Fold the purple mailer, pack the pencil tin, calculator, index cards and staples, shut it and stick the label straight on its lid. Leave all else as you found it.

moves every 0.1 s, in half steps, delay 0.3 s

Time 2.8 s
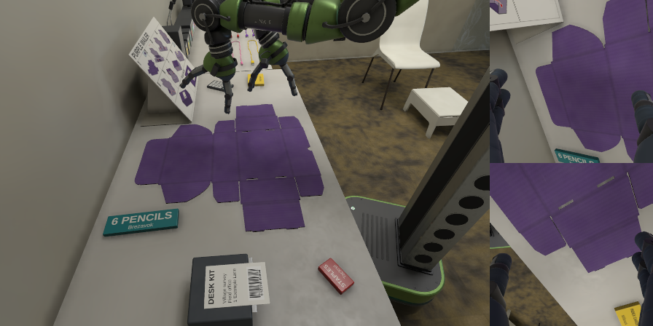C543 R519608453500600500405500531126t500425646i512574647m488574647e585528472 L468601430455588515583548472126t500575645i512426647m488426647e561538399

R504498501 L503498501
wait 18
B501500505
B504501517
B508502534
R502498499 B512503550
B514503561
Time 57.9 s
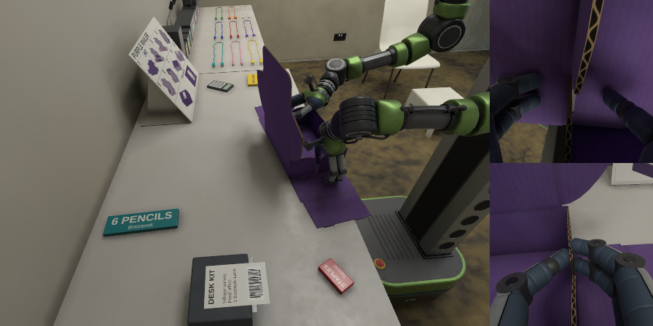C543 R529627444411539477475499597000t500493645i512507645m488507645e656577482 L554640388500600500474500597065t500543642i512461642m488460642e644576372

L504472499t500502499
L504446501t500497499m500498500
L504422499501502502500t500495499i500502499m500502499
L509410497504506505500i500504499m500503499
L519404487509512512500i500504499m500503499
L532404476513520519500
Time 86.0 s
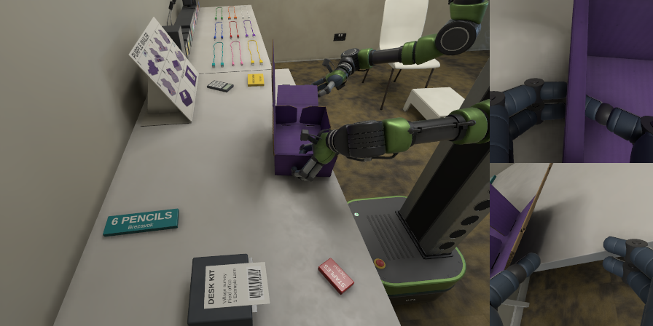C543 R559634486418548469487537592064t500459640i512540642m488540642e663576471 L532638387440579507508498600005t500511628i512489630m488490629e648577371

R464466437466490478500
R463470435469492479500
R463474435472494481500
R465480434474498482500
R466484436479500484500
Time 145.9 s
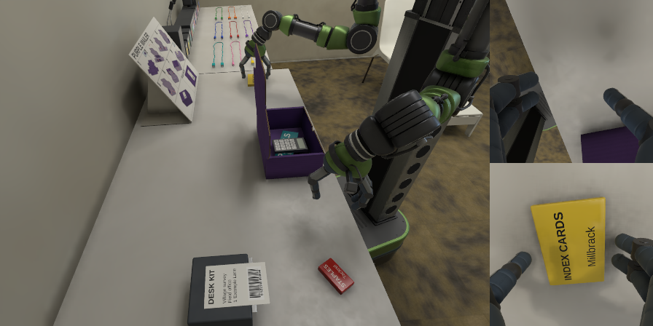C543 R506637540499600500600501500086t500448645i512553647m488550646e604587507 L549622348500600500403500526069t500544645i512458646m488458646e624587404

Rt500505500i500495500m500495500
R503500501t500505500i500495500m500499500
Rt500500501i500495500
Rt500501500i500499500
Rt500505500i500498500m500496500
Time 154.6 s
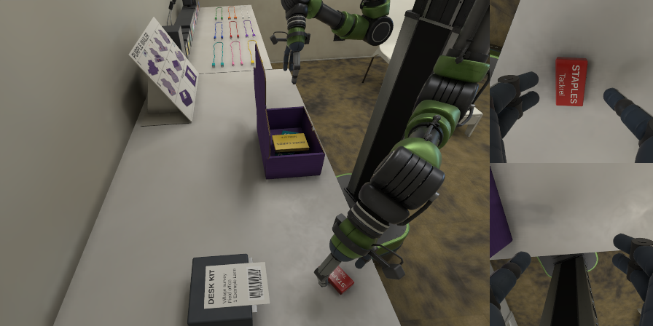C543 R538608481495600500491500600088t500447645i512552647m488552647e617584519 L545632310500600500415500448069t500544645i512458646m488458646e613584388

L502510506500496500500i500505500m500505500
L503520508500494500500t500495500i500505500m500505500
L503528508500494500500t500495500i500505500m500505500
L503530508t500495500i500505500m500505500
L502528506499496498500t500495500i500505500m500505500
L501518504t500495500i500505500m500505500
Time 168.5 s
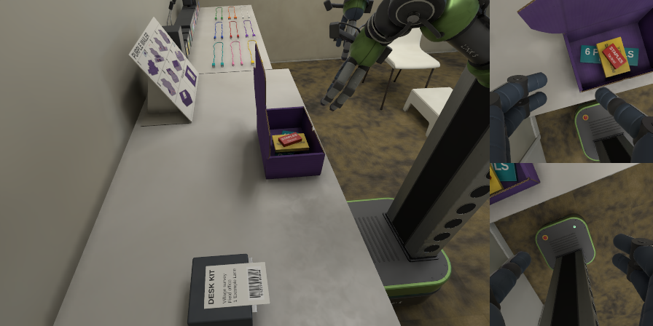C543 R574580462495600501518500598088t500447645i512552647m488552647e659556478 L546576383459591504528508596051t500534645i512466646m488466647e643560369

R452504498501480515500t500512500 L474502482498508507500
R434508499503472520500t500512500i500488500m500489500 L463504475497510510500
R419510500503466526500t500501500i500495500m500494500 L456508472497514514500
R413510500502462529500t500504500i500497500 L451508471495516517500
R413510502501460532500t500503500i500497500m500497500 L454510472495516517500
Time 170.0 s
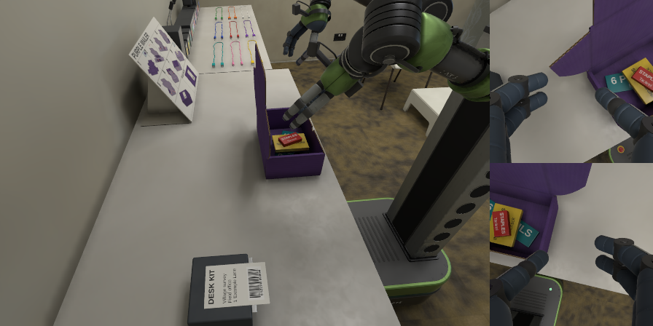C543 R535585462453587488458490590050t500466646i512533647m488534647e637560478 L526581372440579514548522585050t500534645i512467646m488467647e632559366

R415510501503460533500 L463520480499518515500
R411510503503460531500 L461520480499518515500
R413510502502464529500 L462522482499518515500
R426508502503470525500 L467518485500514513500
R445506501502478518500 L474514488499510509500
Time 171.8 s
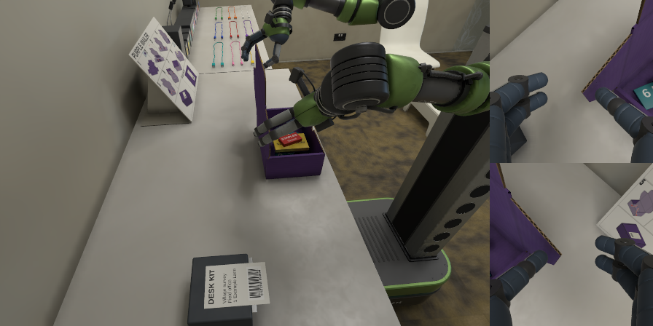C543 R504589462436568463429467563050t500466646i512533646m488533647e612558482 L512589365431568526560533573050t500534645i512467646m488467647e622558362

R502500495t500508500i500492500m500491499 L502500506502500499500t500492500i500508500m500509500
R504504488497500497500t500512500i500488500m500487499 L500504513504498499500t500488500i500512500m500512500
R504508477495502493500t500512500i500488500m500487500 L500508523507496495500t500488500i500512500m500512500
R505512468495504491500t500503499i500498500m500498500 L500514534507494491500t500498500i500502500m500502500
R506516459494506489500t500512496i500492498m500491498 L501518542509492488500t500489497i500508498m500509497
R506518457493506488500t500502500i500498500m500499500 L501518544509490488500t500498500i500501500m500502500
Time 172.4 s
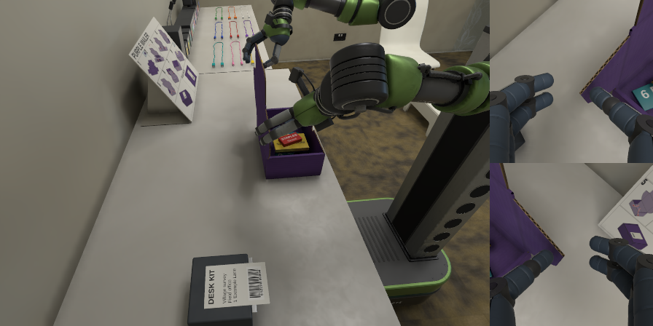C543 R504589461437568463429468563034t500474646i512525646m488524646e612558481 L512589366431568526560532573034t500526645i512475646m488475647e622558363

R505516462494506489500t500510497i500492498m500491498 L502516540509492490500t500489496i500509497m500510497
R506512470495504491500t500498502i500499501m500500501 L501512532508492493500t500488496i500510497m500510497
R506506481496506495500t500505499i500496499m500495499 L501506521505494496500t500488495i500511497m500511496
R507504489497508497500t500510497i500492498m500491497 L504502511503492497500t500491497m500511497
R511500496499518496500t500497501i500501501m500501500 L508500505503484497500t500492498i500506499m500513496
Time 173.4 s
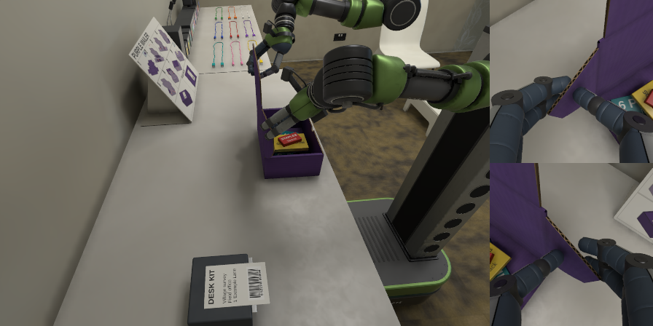C543 R506593451439573468436480574018t500482645i512517646m488518647e614558479 L513593376435573522550520584005t500510642i512492643m488485646e624558365

R521498492493550492500 L519502510508450493500t500505502i500495502
R521498492491550493500m500497499 L519502510508448493500m500503499
R520500491491550493500t500501499 L519500512511450494500i500497501m500503499
R520500491489550493500m500496499 L519500512511450496500m500502499
R519500489488548496500m500495499 L519500512512452498500t500501500i500498500
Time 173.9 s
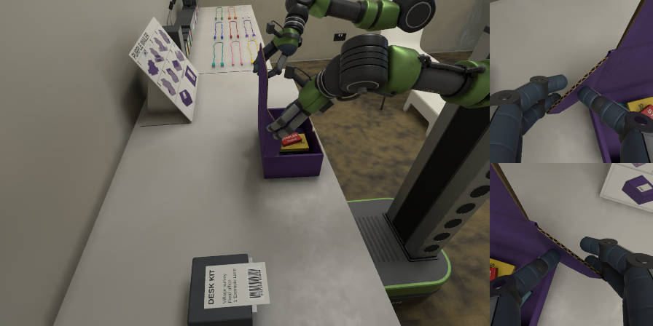C543 R510593451436575485460484590022t500480646i512518647m488521647e624560478 L516593377434575505525515596013t500515644i512487646m488483647e633560368

R519500489488544496500t500502500 L517500513512454498500
R516500490490536497500m500494499 L514500510510464498500
R510500492493526498500m500494498 L509500507508474499500
R507500495496516499500m500493498 L506500504504484499500m500503499
L503500503502492499500
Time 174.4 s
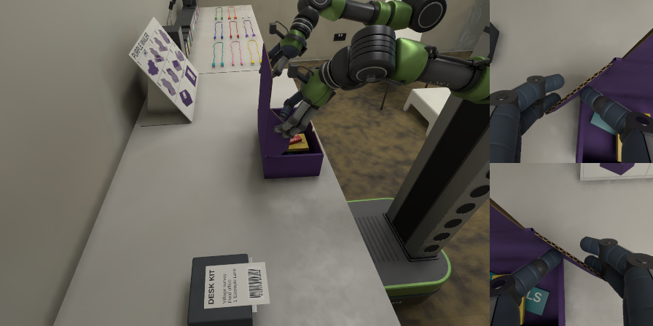C543 R514594450438578502494493600022t500481645i512518647m488521647e632560479 L520594379438578488489507599018t500518645i512484646m488482647e641560369

Rm500493498
R502498499
Rm500493498
Rt500501499m500493498
R503498497t500501500i500495500m500498499 L503500503t500495498i500504499m500507498
R505500496m500499500 L506500504502500499500t500486494i500510496m500514495
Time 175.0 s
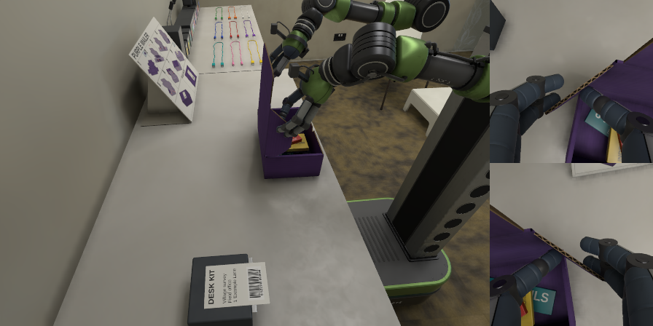C543 R515594449438579506503495600021t500481646i512518647m488519647e634560479 L520594380440579484480505598018t500518645i512484646m488482647e643560369

R511502490497500499500i500495500 L510502511t500478490i500517493m500521492
R518504485497498497500i500495500 L514502516504502499500t500478489i500515493m500522490
R522506479495498498500t500500499i500495500 L516504522506502500500t500482492i500510496m500522491
R523506475495498498500i500495500m500498499 L516504526508502499500t500485493i500508497m500522490
R520506473493496498500i500495500m500498499 L515504529508502499500m500520492
R518504472493496498500t500499500i500495500 L512504527506504500500i500510495
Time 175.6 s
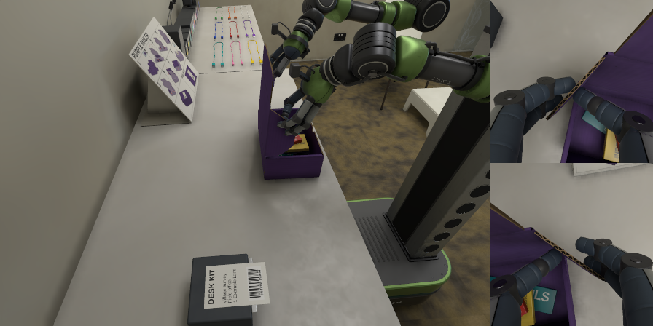C543 R516594448439579505503496600018t500481646i512512647m488520647e635560479 L521594382441579485481504598001t500509641i512496641m488486646e644560369

R513504478494496500500t500509497i500494497m500489497 L511504524505504502500t500485493i500512495m500516493
R513504484495498504500t500518493i500486493m500482494 L513504517504502505500
R518508491496500512500t500524488i500479488m500478491 L519510512502500510500i500514493m500512494
R528516494495500521500t500517491i500481490 L529520511501500519500
R540524498495502532500t500513494i500480490m500486495 L542530510500500530500i500516492m500512495
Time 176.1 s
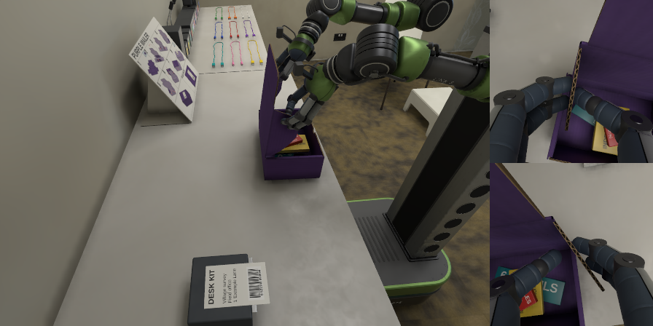C543 R519595443440580501501500600015t500482644i512509648m488521647e637560480 L524595386440580490483500599000t500508642i512494642m488493644e646560368

R549534499494502541500m500487495 L551540511500500540500
R551542500494500547500 L554548508499500545500
R548550502494500549500t500513493 L551552507498500548500
R542552504496500546500 L544554505498500546500i500519491m500511494
R534552507499500543500 L537552503496500542500
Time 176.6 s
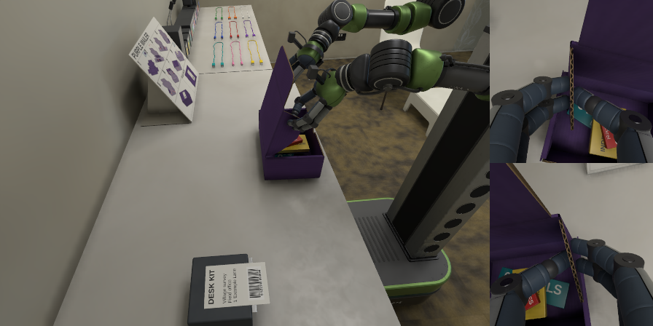C543 R524598442429570498501503600000t500494640i512506646m488510644e648559483 L528598388429570490483496598000t500507642i512492643m488494644e657559367

R528550507499500539500 L530550502495500538500
R522548507500500534500 L524548502495502532500m500509495
R517544506500500530500 L519544499494502530500
R514542508499500526500 L515540501495502527500
R511536507500500523500 L511534500496502523500
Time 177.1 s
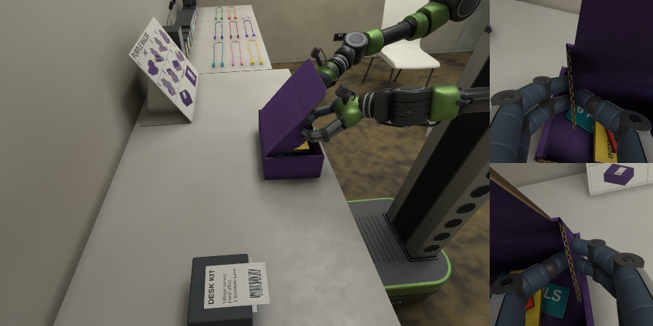C543 R532606442410544496498507600000t500494641i512506646m488510644e660556487 L537606389411544489484492598000t500508642i512492643m488494644e669556364

R508530505500500517500 L509526501496500518500
R506522504500500513500 L505516502498500511500
hold
hold
hold
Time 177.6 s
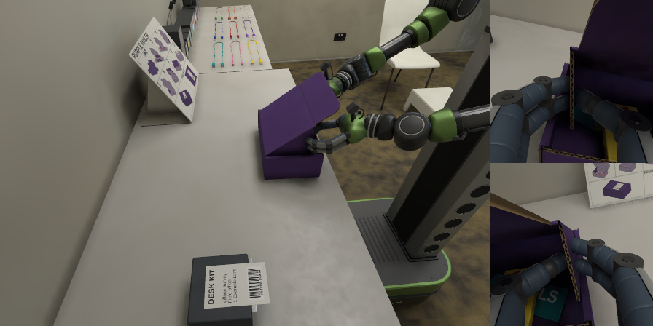C543 R535613443404526495497507600000t500493641i512506645m488509644e659556488 L540614389404527489486492599000t500508642i512493642m488494644e668556364

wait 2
Rt500508497i500490496m500495498
Rt500499500i500499500m500499500
Rt500499500i500501500m500501500
Rt500498500i500502500m500503500
Rt500497500i500503500m500504500 L499500503
Rt500490501i500512499m500509500
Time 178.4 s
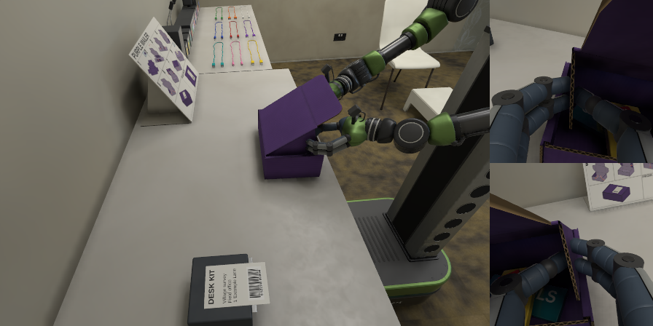C543 R536614443403523495497507600000t500492642i512506646m488509644e658556487 L540615389404524489486492599000t500508642i512493642m488494644e668557364

Rt500480503i500521499m500521501
Ri500524499m500517501
Rt500488502i500514500m500511501
Rt500494501i500505501
Rt500497501m500501501
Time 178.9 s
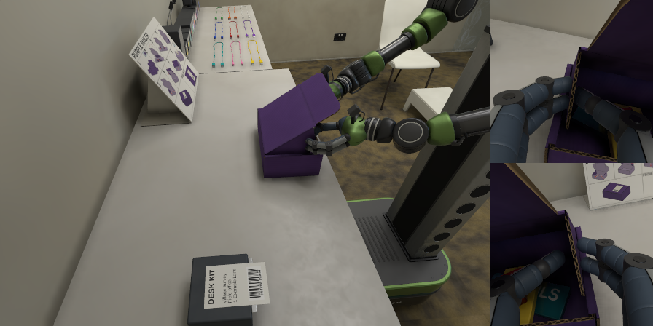C543 R536615443403524495497507600021t500481643i512518646m488520645e658556487 L540614389404524489487492599000t500508642i512495642m488492645e668557364

hold
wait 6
R509496501
R522494501
R539490503 Lt500486493i500517491m500512495
R556486503
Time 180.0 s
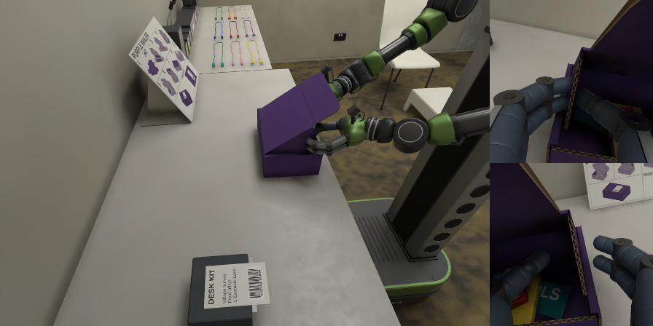C543 R536615443403524495497507600046t500468645i512531647m488531647e658556487 L540614389404524489487492599000t500508642i512495642m488492645e668557364

R569482502506496500500
R570478498513494500500
R564478496523488500500
R556480490532484499500
R547480489539480501500
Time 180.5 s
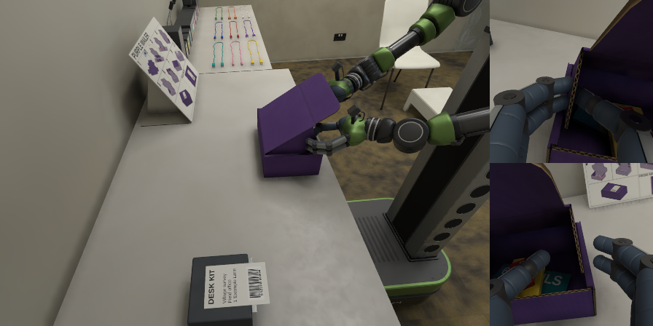C543 R545612443403524495496506600046t500468645i512531647m488531647e664554491 L540614389404524489487492599000t500508643i512495642m488493645e668557364

R540482487543480501500
R536482489545480501500
R532484488545482501500
R530484489543482501500
R526484488544482503500
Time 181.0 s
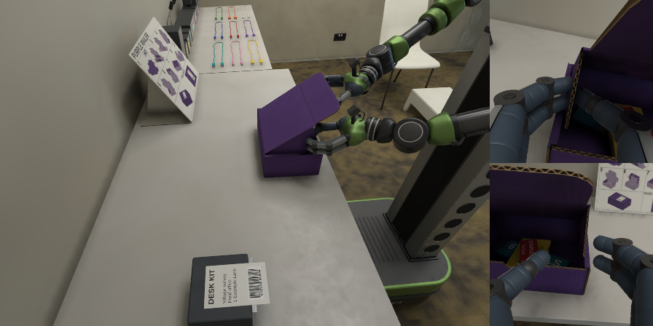C543 R555609441404526489484482597046t500468645i512531647m488531647e672549499 L540614389404524489487492599000t500508643i512495642m488493645e668557364

R526486490544482503500
R524486489546482502500
R522484490548484502500
R520484491548484504500
R519482489548486504500
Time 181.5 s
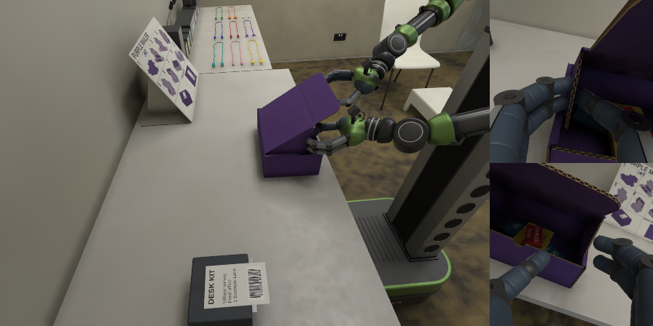C543 R561605438405529485473454585046t500468645i512531647m488531647e673546507 L540614389404524489487492599000t500508643i512495642m488493645e668557364

R517482487551486505500 Li500518490
R513478484551486505500
R511476483551488505500
R510476481550488503500
R510474479550490503500
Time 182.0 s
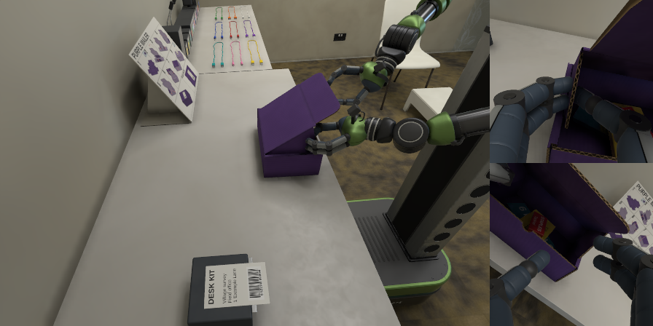C543 R566603436406532484466429561046t500468645i512531647m488531647e668545516 L540614389404524489487492599000t500508643i512495642m488493645e668557364

R506470475550490503500
R502468470550490503500
R498464465550490503500
R493462462548492502500
R491464463543494501500
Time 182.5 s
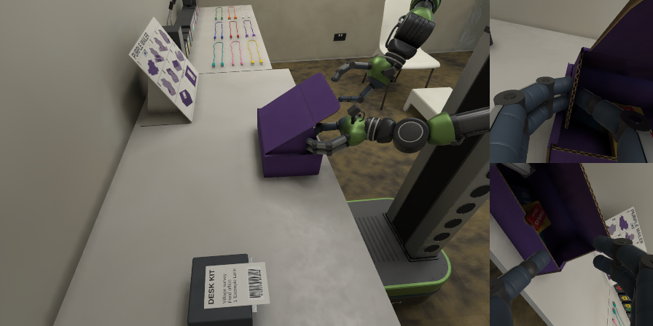C543 R568598432407534488464412530046t500468645i512531647m488531647e656548518 L540614389404524489487492599000t500508643i512495642m488493645e668557364

R491468469532498501500
R494476479522500501500
hold
R499494496
R500498500502500499500
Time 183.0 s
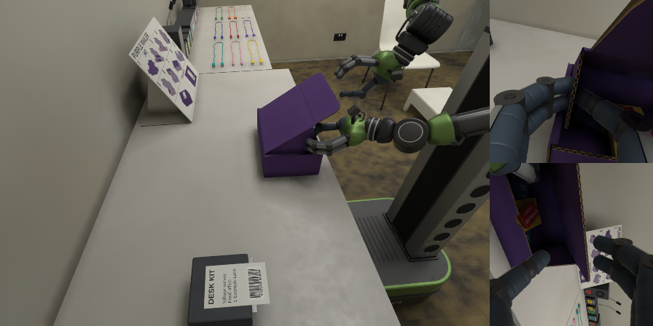C543 R566591425407535494465406501046t500468645i512531647m488531647e646554509 L540614389404524489487492599000t500508643i512495642m488493645e668557364

R500500500
R500500500
Rt500504500i500496500m500496500
R494500502t500505500i500495500m500495500
R489500504499498498500t500501500i500499500m500499500
R477500508501498496500t500507498i500494499m500494499
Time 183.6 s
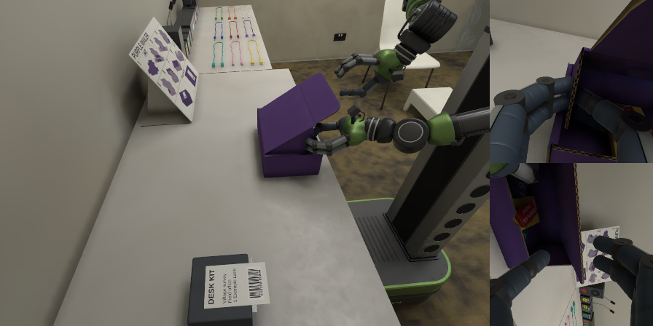C543 R566589424407535495465406498046t500468645i512531647m488531647e644555506 L540614389404524489487492599000t500508643i512495642m488493645e668557364

R468500512500498494500t500501500i500499500m500499500
R459504511502500493500t500507499i500494499m500494499
R452508509t500498501i500500501m500501500
R448514504i500501500
R449518501499500498500
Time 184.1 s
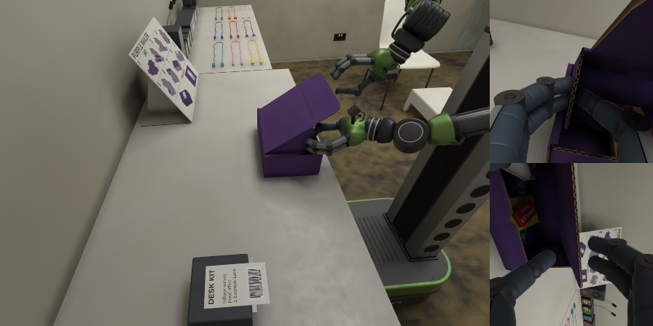C543 R562590425408538494462407498034t500474645i512526646m488525646e646555505 L540614389404524489487492599000t500508643i512495642m488493645e668557364

R460516500i500501500
R472512500 Lt500486494i500518489
R485506499
hold
hold
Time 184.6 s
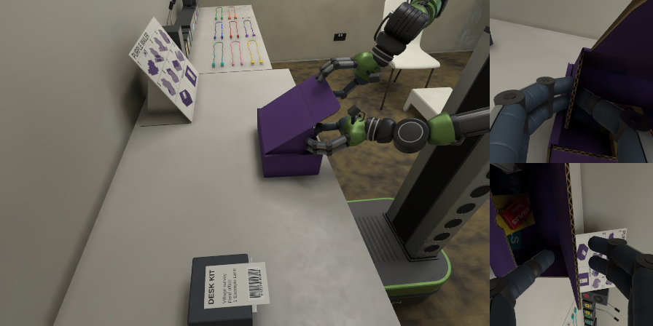C543 R553592426408540495460408498036t500473645i512526646m488526646e647557499 L540614389404524489487492599000t500508643i512495642m488493645e668557364

hold
R501500502t500504500i500496500m500497500 Lt500489495i500514492m500508496
Rt500505500i500495500m500496500 Lt500496499i500505498m500503499
Rt500505500i500495500 Lt500501500i500499500m500499500
Rt500505500i500495500m500496500 Lt500502500i500498500m500498500
Rt500505500i500495500m500496500 Lt500503500i500497500m500497500
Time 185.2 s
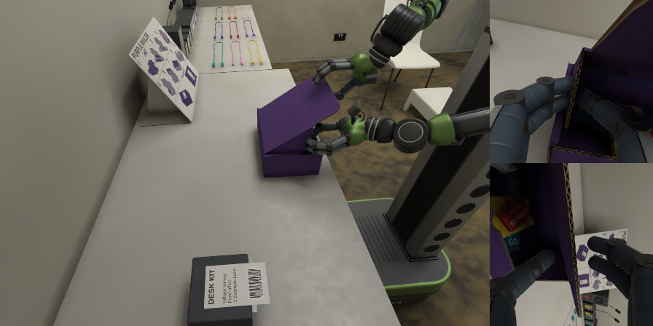C543 R551593425408540494460408498033t500475645i512524647m488525646e647557497 L540614389404524489487492599000t500509643i512495642m488493645e668557364

Rt500505500i500495500m500496500 Lt500504500i500497500m500496500
Rt500505500i500495500m500496500 Lt500508501i500490502m500490500
Rt500505500i500501500m500496501 Lt500508502i500488504m500491501
Rt500505500i500501500m500496501 Lt500507501i500492503
Rt500505500m500501500 Lt500504501i500496502
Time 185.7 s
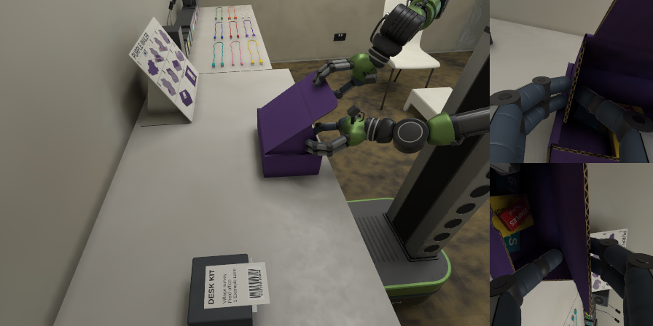C543 R551593425408540494460408498019t500482645i512518647m488519646e647557497 L540615389404525489487492599007t500513643i512491642m488488645e668557364

Rt500505500m500501499
Rt500505500 Li500499501
Rt500505500
Rt500502499i500497499m500498499 Li500499500
Rt500510495i500490497m500490497
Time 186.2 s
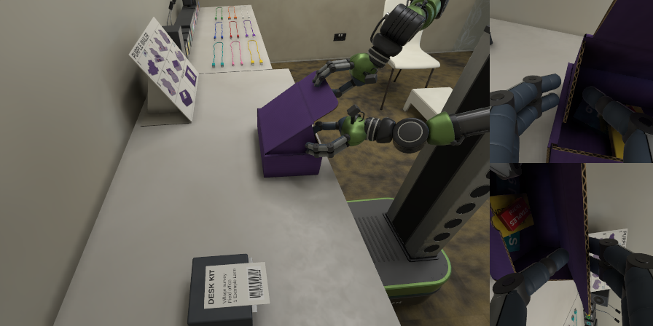C543 R551593426408540494460408498011t500490646i512518647m488518647e647557497 L540615389404524489487492599023t500521645i512481646m488480646e668557364

Rt500518489i500482493m500482494
Rt500523485i500478491m500478491
Rt500519487m500482492
hold
Rt500518489
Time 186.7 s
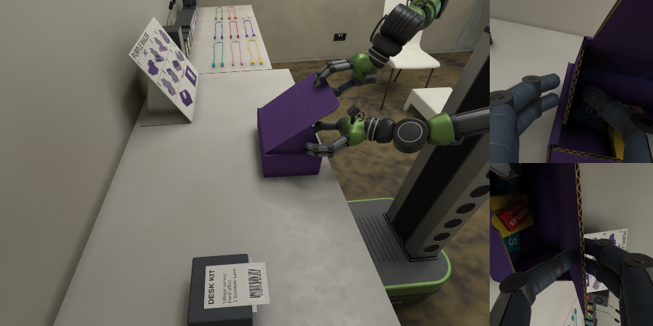C543 R551593425408540494460408498000t500498642i512513645m488513645e647557497 L540615389404524489487492599024t500521645i512480646m488480646e668557364

Rm500482492
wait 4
L503498501
L504496501
L513490502
L524482502
L539470501
L549460499
L553458487499502496500
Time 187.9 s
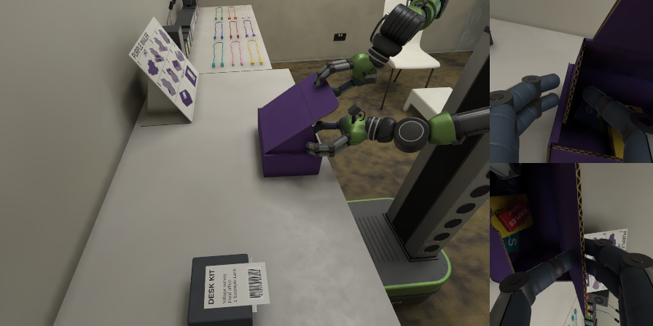C543 R551593425408540494460408498000t500499642i512513645m488513645e647557497 L541614389404525489487492599024t500521645i512480646m488480646e668556363

L547458472497502492500
L535458451496504484500
L523460436494506477500
L512460428492506467500
L502464425489508459500
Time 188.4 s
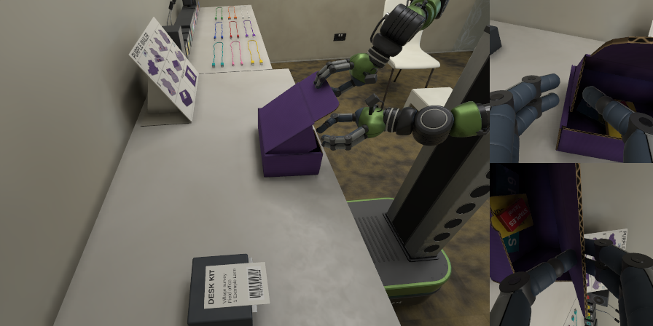C543 R551593425408540494460408498000t500499642i512513645m488513645e647557497 L550607387404527490487493599024t500521645i512480646m488480646e679553361

L491466435489508453500
L478468446488508449500
L465470468488508449500
L448472487488508449500
L436478511490508448500
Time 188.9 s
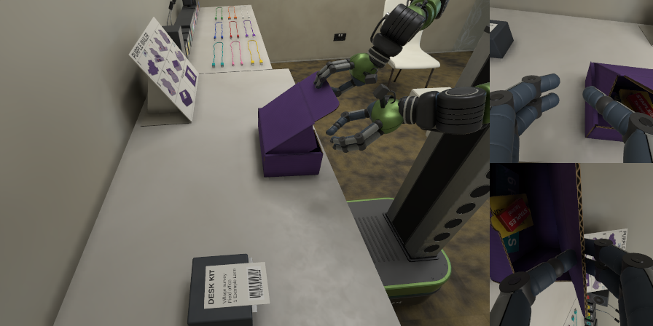C543 R551593426408540494461408498000t500499642i512512645m488513645e647557497 L551599374412548494493501600024t500521645i512480646m488480646e684550376

L422482531491508448500
L410488552492508450500
L402494570493510451500
L397504585495510453500
L397512595497510456500
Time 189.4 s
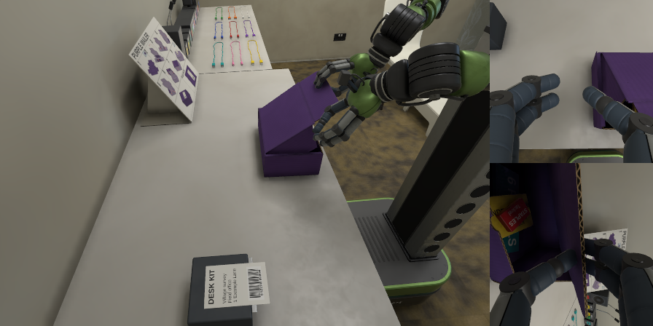C543 R551593425408540494460408498000t500499642i512512645m488512645e647557497 L540595374434575494501509600024t500521645i512480646m488480646e665557372

L399524601498510460500
L402534604500510464500
L411548605501510468500
L419558604500510472500
L431570598503510478500
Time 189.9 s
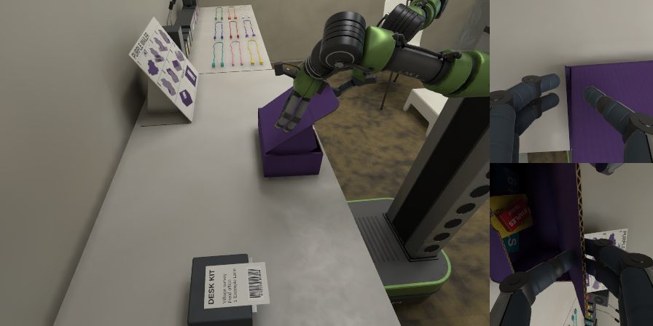C543 R551593425408540494460408498000t500499642i512512645m488513645e647557498 L519598391459591495511510599024t500521645i512480646m488480646e628559370

Rt500517490 L444576586502510482500
L463570567504508488500
L477554547504506492500
L490534525
L498516511
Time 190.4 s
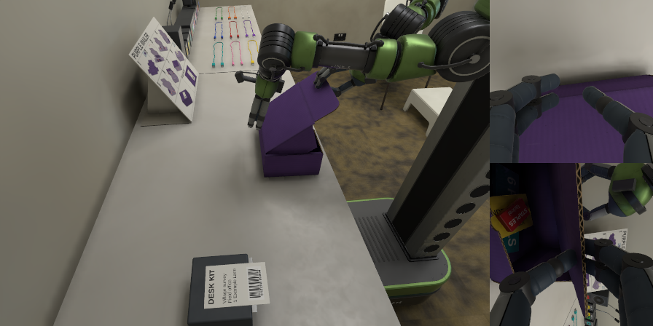C543 R551593426408540494460408498000t500499642i512512645m488512645e647557498 L504611411476597497519507598024t500521645i512480646m488480646e600550377

hold
hold
L502500499500500500500
hold
L502498499
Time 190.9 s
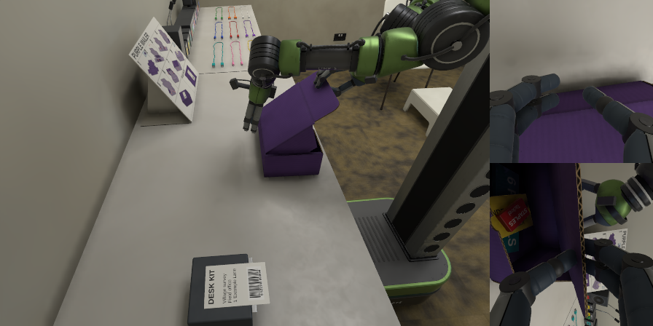C543 R551593426408540494460408498000t500499642i512512645m488512645e647557498 L502617416479598499521505598024t500521645i512480646m488480646e593545380

L504502499
R502500499501500502500 L506508500
R500496500500500506500 L509516501
R496492499500500513500 L514524503499502498500
R491486499500500523500 L516526503
R487482498498502535500 L518522502
R485480499497502544500 L515512501
